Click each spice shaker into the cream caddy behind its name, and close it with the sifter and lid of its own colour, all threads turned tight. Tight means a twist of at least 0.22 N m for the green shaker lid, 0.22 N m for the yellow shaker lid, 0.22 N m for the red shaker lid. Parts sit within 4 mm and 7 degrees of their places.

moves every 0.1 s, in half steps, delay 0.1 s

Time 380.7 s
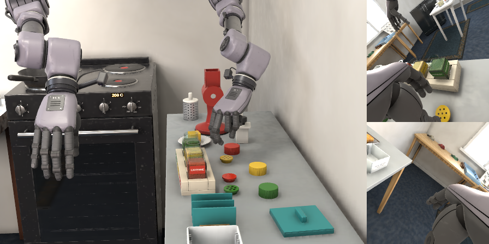C517 R439590485500600500504500400096t515488623i526605624m505606625r484606622l460602603e398518577 L523610570499600500566500575046t515483624i523422625m505422625r489460566l473462559e528522655

hold
L501500502
hold
L498514501500498500500t500498500i500502500m500503500
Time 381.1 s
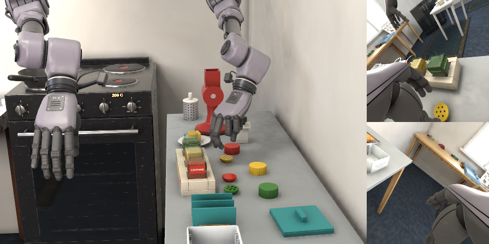C517 R440590485500600500504500400096t515488623i526605624m505606625r484606622l460602603e398518577 L524611570500600500566500575048t515485624i523422625m505421625r489460566l473462560e527522655

L498536501t500495500m500502500r500500499l500500499
L497552503t500499500m500501500r500500499l500501500
L498554501t500499500i500501500m500501500l500501500
L500538500t500495500i500503500m500503500r500500499l500500499
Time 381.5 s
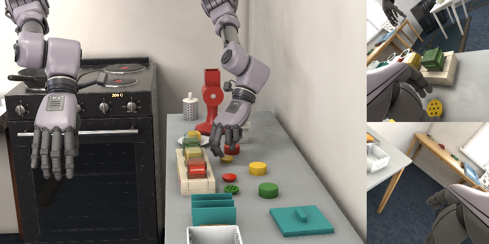C517 R439590485500600500504500400096t515488623i526605624m505606625r484606622l460602603e398518577 L523620571500600500566500575044t515482624i523424625m505423625r489460565l473463559e522526651

L500520500t500497500r500500501l500499500
Lt500496500i500505500m500505500r500500501
Lt500496500i500505500m500505500l500500501
L502500499i500505500m500505500
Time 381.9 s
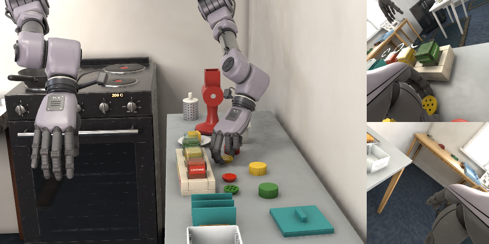C517 R440590485500600500504500400096t515488623i526605624m505606625r484606622l460602603e398518577 L523622571500600500566500575034t515478624i523429625m505429625r489460566l473462559e521528650

Lt500496500i500505500m500505500
Lt500501500i500505500m500499500
L499486498t500499500i500501500m500501500
L497460500t500494499i500501499m500503499r500500499l500500499
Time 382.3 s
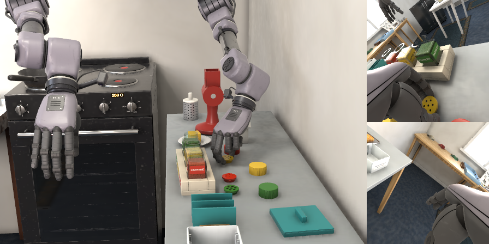C517 R439590485500600500504500400096t515488623i526605624m505606625r484606622l460602603e398518577 L523622570500600500566500575032t515478625i522433626m505430625r489460566l473462560e521527650

L490434490t501488498i500503499m500505499r500500497l500500497
L474418472t501490498
L456412453r500500497l500500497
L448416442t501491498i500505499m500506498r500500497l500500498
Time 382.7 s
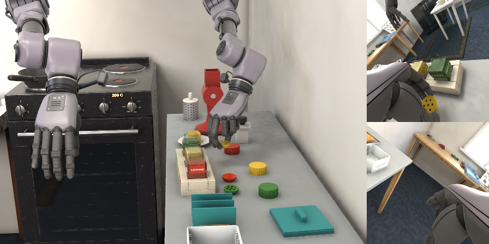C517 R440590485500600500504500400096t515488623i526605624m505606625r484606622l460602603e398518577 L519606565500600500566500575030t515475624i522432625m505430626r489460563l473462557e525524654

L443422440t501490498l500500498
L440422436i500506499m500507498r500500497l500500498
L445444439l500499498
L446478441t500489498m500506498r500499497l500499498
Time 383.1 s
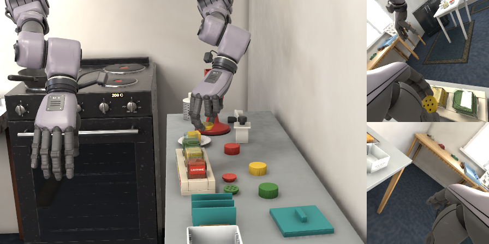C517 R440590485500600500504500400096t515488623i526605624m505606625r484606622l460602603e398518577 L507591552500600500566500575029t515476624i522433625m505431625r489460559l473462554e518530648

L459516456500500500500
L477542478r500499498l500499498
L495542497
L501524502t501489497r500499499
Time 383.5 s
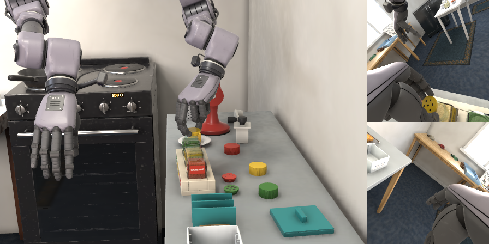C517 R439590485500600500504500400096t515488623i526605624m505606625r484606622l460602603e398518577 L501596547500600501566500575029t515476625i522433625m505431625r488459557l472461552e508535642

hold
hold
hold
L500502500
L500506500
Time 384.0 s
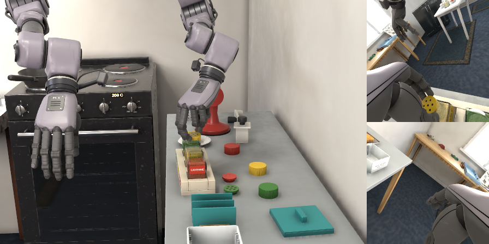C517 R440590485500600500504500400096t515488623i526605624m505606625r484606622l460602603e398518577 L501597547500600500566500575029t515476624i522433625m505431625r488458557l472461551e507535641

L498510501
L500512503
L500512500
L500512500
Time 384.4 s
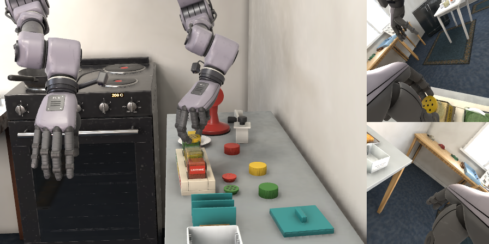C517 R440590485500600500504500400096t515488623i526605624m505606625r484606622l460602603e398518577 L501599547500600500566500575029t515476624i522433625m505431625r488458557l472461551e506536641

L500512500
L500512500
hold
L500498500
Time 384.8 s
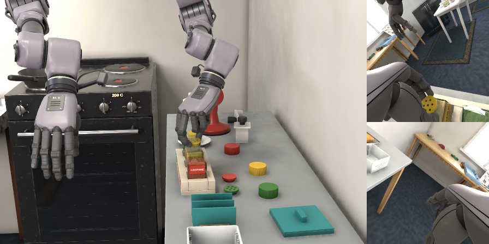C517 R440590485500600500504500400096t515488623i526605624m505606625r484606622l460602603e398518577 L501601547500600500566500575029t515476624i522433625m505431625r488458557l472461551e506536641

hold
L501500502
hold
hold
hold
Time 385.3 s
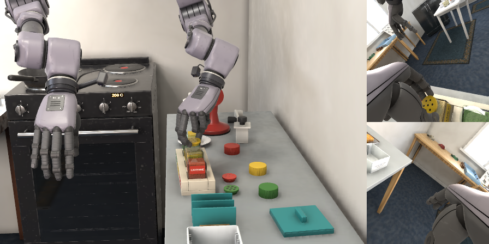C517 R439590485500600500504500400096t515488623i526605624m505606625r484606622l460602603e398518577 L501601547500600500566500575029t515476624i522433626m505431625r488458557l472461551e506536641

L500502500500498500500t501492499i500504499m500504499r500499499l500499499
L500504500t500497500i500501500m500502500r500500499l500499500
Lt500501500i500499500m500499500r500501500l500501500
Lr500501501l500501501
Lt500501500i500499500m500499500
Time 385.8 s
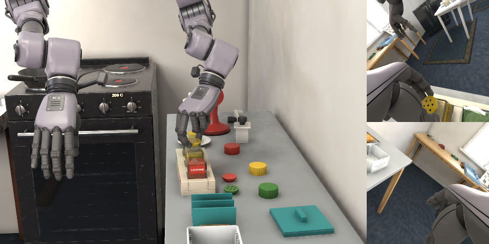C517 R440590485500600500504500400096t515488623i526605624m505606625r484606622l460602603e398518577 L501601547500600500565500576032t515477624i522431626m505429625r488458556l473461551e506536641

L500502500i500499500m500499500
Lt500503500i500497500m500497500
Lt500505500i501492500m500494500r500501503l500501502
Li501494500m500496500r500501505l500501504
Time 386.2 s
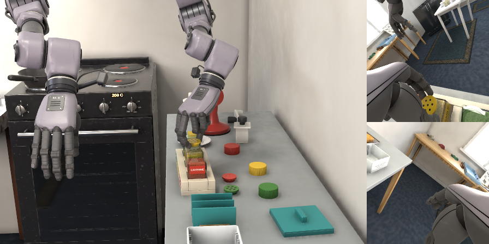C517 R440590485500600500504500400096t515488623i526605624m505606625r484606622l460602603e398518577 L501602547500600500565500576038t515480624i523428626m505426626r488459557l473461552e506536641

L499500498t500502500r500501506l500501505
Lr500501506l500501505
hold
Ll500500502
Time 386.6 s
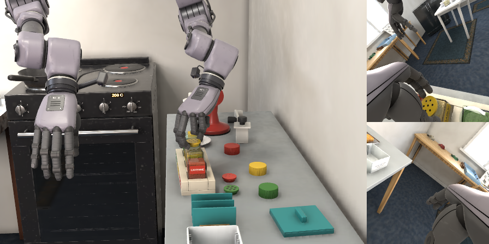C517 R440590485500600500504500400096t515488623i526605624m505606625r484606622l460602603e398518577 L501602547500600500565500576043t515482624i523424626m505424626r489460565l473463558e505536641

Lr500500501
L500488500l500500501
L500466500
L513458494500490500500t500501500
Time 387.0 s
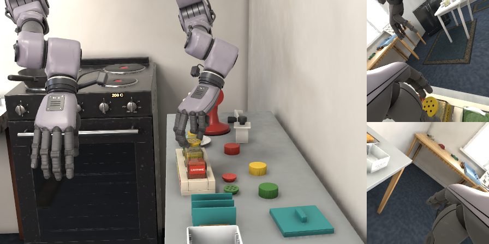C517 R440590485500600500504500400096t515488623i526605624m505606625r484606622l460602603e398518577 L501599547500600500565500576043t515482624i523424626m505424626r489460566l473463559e506536641

L537464485500474500500
L560490479500460500500t500502500i500499500m500499500
L577524474500452500500
L577552471500450500500i500498500m500498500
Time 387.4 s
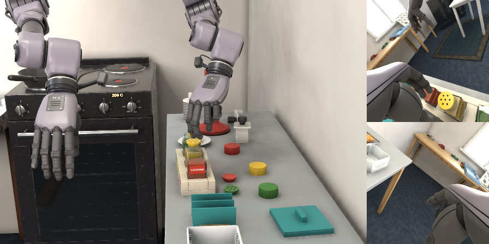C517 R440590485500600500504500400096t515488623i526605624m505606625r484606622l460602603e398518577 L512596543500600500544500590045t515484624i523423626m505423626r489460566l473463560e512534642

L571562473499452498500
L553562480499462498500
L528556490499480498500
L509540495499492498500
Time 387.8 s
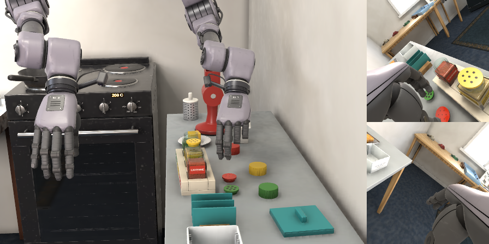C517 R440590485500600500504500400096t515488623i526605624m505606625r484606622l460602603e398518577 L523608538500600500520500598047t515484624i523422626m505422626r489460566l473463560e510535636

L502520499
hold
hold
L498502501
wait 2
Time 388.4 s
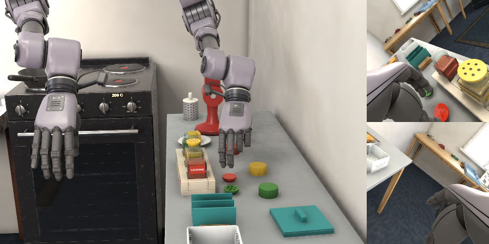C517 R440590485500600500504500400096t515488623i526605624m505606625r484606622l460602603e398518577 L523611538500600500519500598047t515484624i523422626m505422626r489460566l473463560e508535635

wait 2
L501524502t500498500i500502500m500501500
L501548502501502502500t501493499i500504499m500504499r500500499l500500499
L498556501t500499500i500501500m500501500r500500501l500499500
L500546500t500496500i500502500m500503500r500500499l500500499
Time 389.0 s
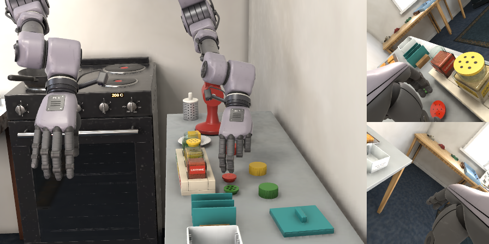C517 R439590485500600500504500400096t515488623i526605624m505606625r484606622l460602603e398518577 L523617539499600500520500598041t515480624i523425625m505424625r489460565l473463559e507536631

L500530500t500501500m500501500r500500501l500500501
Lt500497500i500505500m500505500
L500502500t500497500i500505500m500505500
Li499505500m500505500
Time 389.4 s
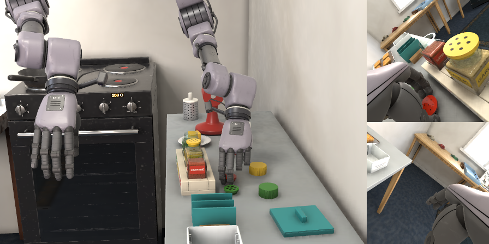C517 R440590485500600500504500400096t515488623i526605624m505606625r484606622l460602603e398518577 L523623538500600500520500598037t515479624i523427625m505427625r489460566l473462560e506536629

Lt500497500i499505500m500505500
Lt500501500i499505500m500502500
Li500503500m500499500
Lt500496499m500502499r500500499l500500499
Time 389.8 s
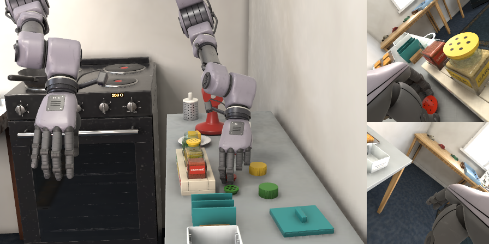C517 R440590485500600500504500400096t515488623i526605624m505606625r484606622l460602603e398518577 L523622539500600500520500598032t515479624i522432626m505431626r489460566l473462560e506536629

Lt501490499i500503499m500504499r500500497l500500497
hold
Lt501493499m500503499r500500497l500500497
Lt501493499m500504499r500500497l500500498
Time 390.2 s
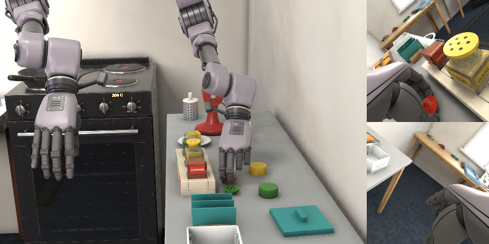C517 R440590485500600500504500400096t515488623i526605624m505606625r484606622l460602603e398518577 L523623539500600500520500598030t515477624i522432626m505431625r489460564l473462557e506536629

Lr500500497l500500498
Lr500500497l500500498
L500486500t500492498i500504499r500499497l500500498
L500464500l500499498
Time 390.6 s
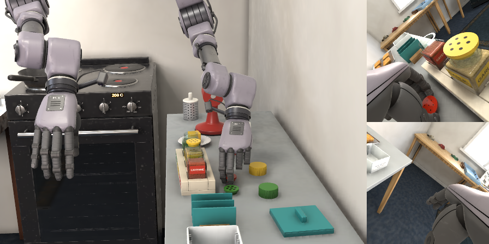C517 R440590485500600500504500400096t515488623i526605624m505606625r484606622l460602603e398518577 L523622539500600500520500598030t515477624i522432626m505431625r489460560l473462555e506536630

L497438497t500491498r500499498l500499498
L492416494m500504498r500499498l500499498
L479402486m500505498
L462404479t501490498i500505499r500499499l500499499
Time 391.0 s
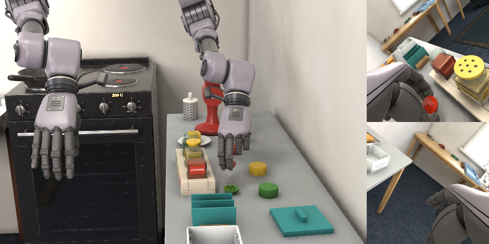C517 R440590485500600500504500400096t515488623i526605624m505606625r484606622l460602603e398518577 L522608538500600500520500598030t515477624i522432625m505431625r488458557l473461552e509535636

L448414471r500499499
L438422465r500499499l500499499
L434446463
L437490467
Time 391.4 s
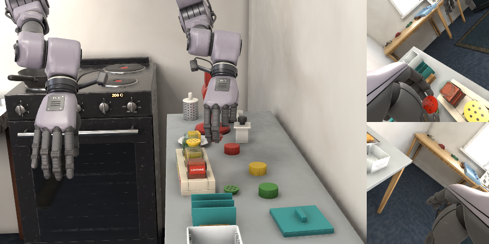C517 R440590485500600500504500400096t515488623i526605624m505606625r484606622l460602603e398518577 L511590532500600500520500598030t515477624i522432625m505431625r488457556l472460551e501538633

L453526477
L478544489
L495538497
L500520500
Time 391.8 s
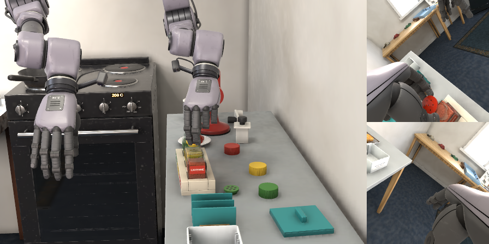C517 R439590485500600500504500400096t515488623i526605624m505606625r484606622l460602603e398518577 L503596528500600501520500598030t515477624i522432625m505431625r488457556l472460551e493539629

hold
hold
hold
L500504500
L500510500
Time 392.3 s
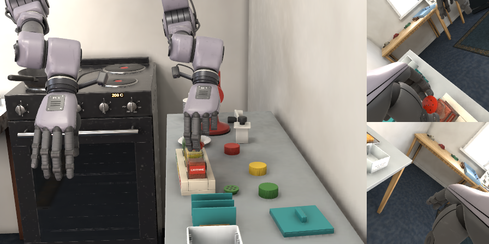C517 R440590485500600500504500400096t515488623i526605624m505606625r484606622l460602603e398518577 L503597528500600500520500598030t515477624i522432625m505431625r488457556l472460551e493539629

L499512498500500497500
L499512498
L500512500500500500500
L501512502
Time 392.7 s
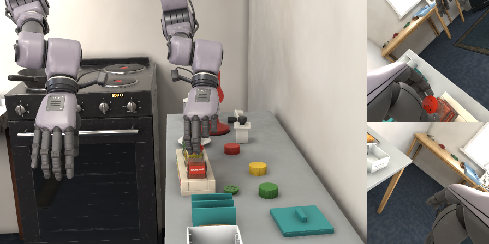C517 R439590485500600500504500400096t515488623i526605624m505606625r484606622l460602603e398518577 L503599527501600500520499598030t515477624i522432625m505431625r488457556l472460551e492540629

L500510500
L498510501
L500508500
hold
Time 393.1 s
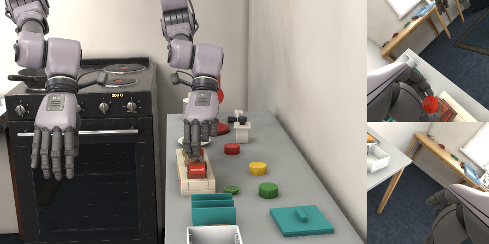C517 R440590485500600500504500400096t515488623i526605624m505606625r484606622l460602603e398518577 L503601527500600500520500598029t515476624i522432625m505431625r488457556l472460551e492540628

L498500501
hold
hold
hold
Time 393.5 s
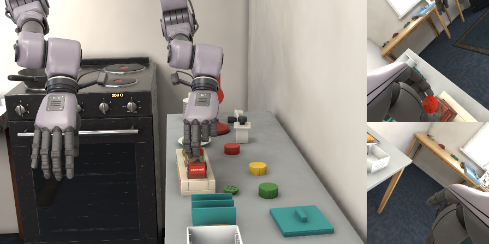C517 R440590485500600500504500400096t515488623i526605624m505606625r484606622l460602603e398518577 L503601527500600500520500598029t515477624i522432625m505431625r488457556l472460551e492540628

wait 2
L501502502500498500500t501494499i500503499m500503499
L501504502t500499500i500501500m500501500
L500504500500498500500t500501500i500499500m500499500
hold
Lt500501500i500499500m500499500
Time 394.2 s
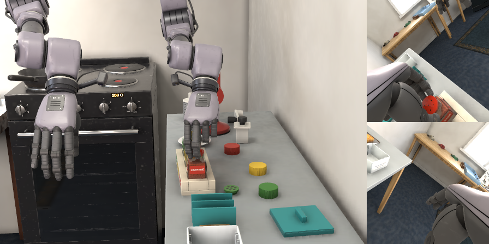C517 R440590485500600500504500400096t515488623i526605624m505606625r484606622l460602603e398518577 L503602527500600500518500598033t515478624i522431626m505430625r488457556l472460551e492540628

Lt500501500i500499500m500499500
Lt500505500i500495500m500495500
Lt500505500i501493500m500494500r500502504l500501504
Lt500503500m500496500r500501505l501502505
L500496500t500499500i500499500m500499500r500501505l501502506
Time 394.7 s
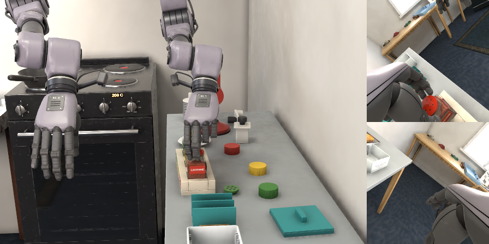C517 R440590485500600500504500400096t515488623i526605624m505606625r484606622l460602603e398518577 L503602527500600500518500598043t515483624i523425626m505425625r488458558l473461553e492540628

L496478501t500499500i500499500r500501506l500501505
L487458500t500501500m500499500r500501505
L460448499t500502500i500498500m500498500r500501504l500500502
L433448498i500499500
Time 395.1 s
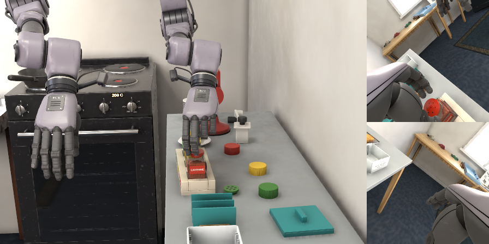C517 R440590485500600500504500400096t515488623i526605624m505606625r484606622l460602603e398518577 L501596527501600500518500598044t515482624i523424626m505424625r489460565l473462559e489540629

L431460497t500502500i500498500m500498500
L446470497
L472484497
L489494499
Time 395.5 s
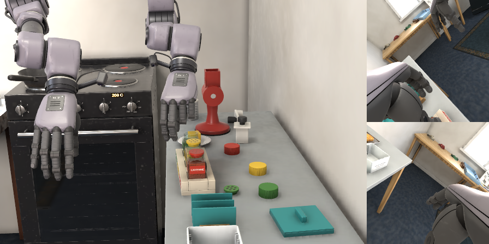C517 R440590485500600500504500400096t515488623i526605624m505606625r484606622l460602603e398518577 L489588527501600500518500598048t515484624i523422626m505422625r489460566l473462559e478541629

hold
hold
hold
B500493506
B501479518
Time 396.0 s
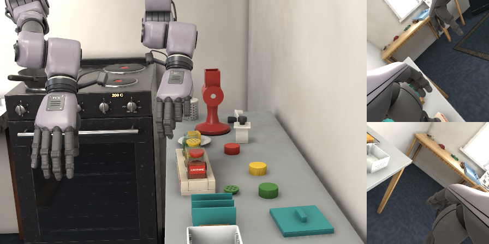C517 R440590485500600500504500400096t515488623i526605624m505606625r484606622l460602603e397518577 L488588527500600500518500598048t515485624i523422626m505422625r489460566l473462559e477541629

B502463533
B503450545
B504442552
B504440553
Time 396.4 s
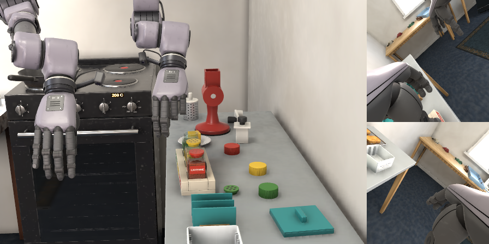C517 R439590485500600500514500401096t515488623i526605624m505606625r484606622l460602603e386518572 L483588532500600500508500600048t515485624i523422626m505422625r489460566l473462559e459541633

L499500498 B504443551
B503450545
B502462534
B501478520
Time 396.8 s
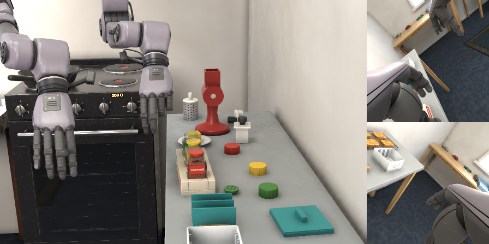C517 R438590486500600500528500404096t515488623i526605624m505606625r484606622l460602603e374518565 L475588539500600500494500600048t515485624i523422626m505422625r489460566l473462559e439541635

hold
hold
hold
hold
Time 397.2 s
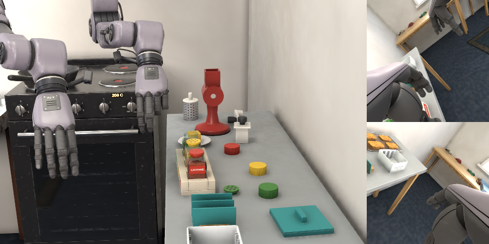C517 R438590486500600500530500405096t515488623i526605624m505606625r484606622l460602603e374518565 L474588540500600500492500600048t515485624i523422626m505422625r489460566l473462559e437541635

hold
hold
R500502500 L500502500
R500512500e500512500 L500512500e500512500
R500526500e500528500 L500526500e500528500
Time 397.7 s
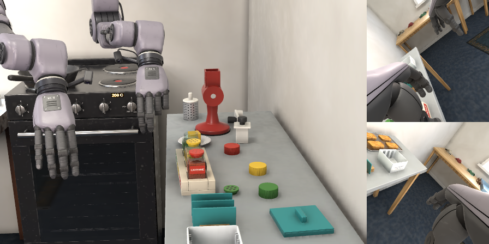C517 R438591486500600500530500405096t515488623i526605624m505606625r484606622l460602603e374519565 L474588540500600500492500600048t515485624i523422626m505422625r489460566l473462559e437541635

R500542500e500540500 L500542500e500540500
R500550500e499540494 L500552500e500544500
R499552498e499538492 L500554500e500542500
R499546498e500538496 L500546500e500542500
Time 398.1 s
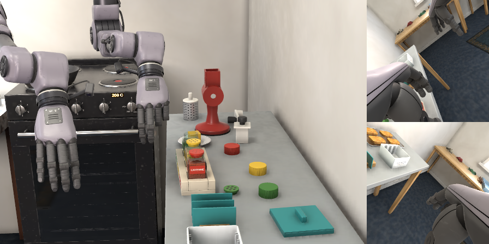C517 R438600486500600500530500405096t515488623i526605624m505606625r484606622l460602603e374527564 L474597539500600500492500600048t515485624i523422626m505422625r489460566l473462559e437550635

R500544500e499542498 L500542500e500544500
R500540500e501544502 L500540500e500542500
R500540500e501544502 L500540500e500542500
R500542500e500544500 L500542500e500544500
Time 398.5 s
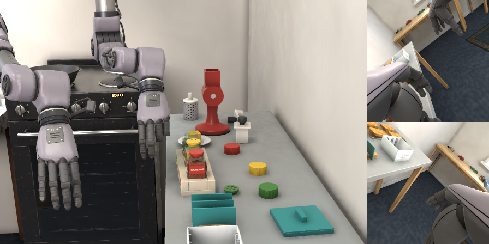C517 R438609486500600500530500405096t515488623i526605624m505606625r484606622l460602603e374535564 L474607539500600500492500600048t515485624i523422626m505422625r489460566l473462559e437559635

R500544500e500544500 L500544500e500544500
R500544500e501544502 L500544500e500544500
R500540500e499546503 L500540500e500544500
R500530500e500550509 L500530500e500544500
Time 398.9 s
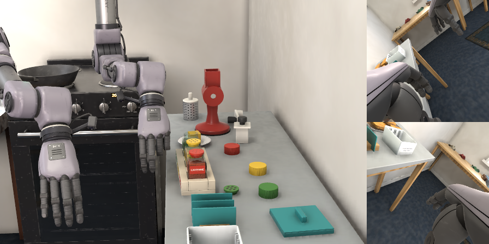C517 R438618486500600500530500405096t515488623i526605624m505606625r484606622l460602603e374545564 L474616539500600500492500600048t515485624i523422626m505422625r489460566l473462559e437568635

R500518500e501534508 L500516500e500528500
hold
hold
L500502500
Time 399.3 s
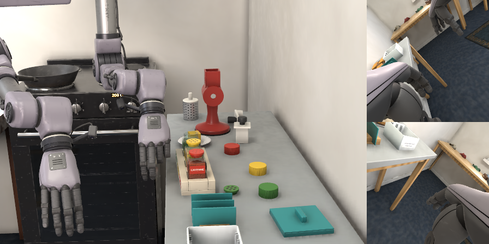C517 R438621486500600500530500405096t515488623i526605624m505606625r484606622l460602603e374549565 L474618539500600500492500600048t515485624i523422626m505422625r489460566l473462559e437571635

hold
R500500500
L500486500
L500464500
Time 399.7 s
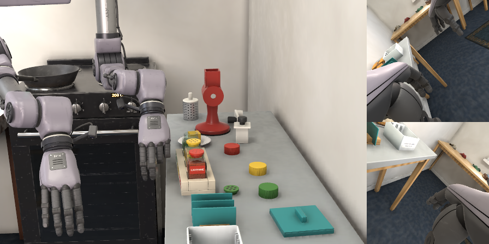C517 R438621486500600500530500405096t515488623i526605624m505606625r484606622l460602603e374549565 L474618540500600500492500600048t515485624i523422626m505422625r489460566l473462559e437571635

L505438498
L515418493500498500500
L534410487500496500500
L552412479500492500500
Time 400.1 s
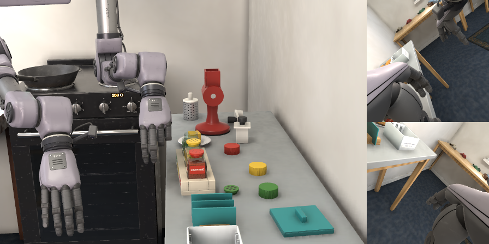C517 R438621486500600500530500405096t515488623i526605624m505606625r484606622l460602603e374549565 L477602538500600500491500600048t515485624i523422626m505422625r489460566l473462559e441571633

L571432472500490500500
L584450467500488500500
L592470465500486500500
L595480464500486500500
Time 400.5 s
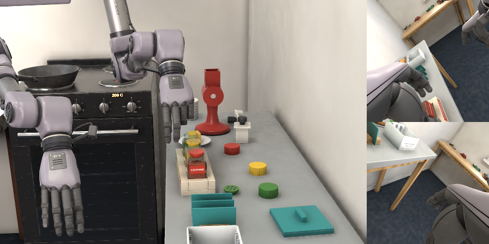C517 R438621486500600500530500405096t515488623i526605624m505606625r484606622l460602603e373549565 L493591532500600500482500598048t515485624i523422626m505422625r489460566l473462559e458568625

L595490464500486500500
L599496462500484500500
L593516463500486500500
L584540467497488499500
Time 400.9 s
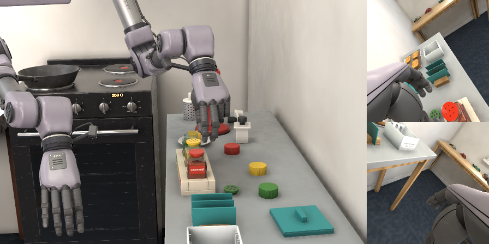C517 R438621486500600500530500405096t515488623i526605624m505606625r484606622l460602603e373549565 L513591524499600501473499596048t515485624i523422626m505422625r489460566l473462559e472562617

L564568476497490499500
L539586485499494498500
L516586493
L503568497
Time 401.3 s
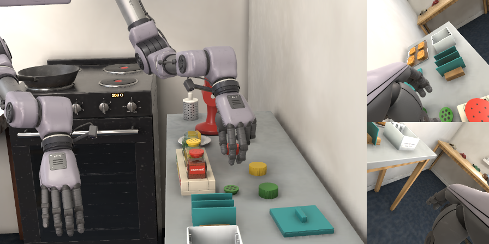C517 R438621486500600500530500405096t515488623i526605624m505606625r484606622l460602603e374549565 L523606520499600500468499595048t515485624i523422626m505422625r489460566l473462559e474559612

L498544501
hold
hold
hold
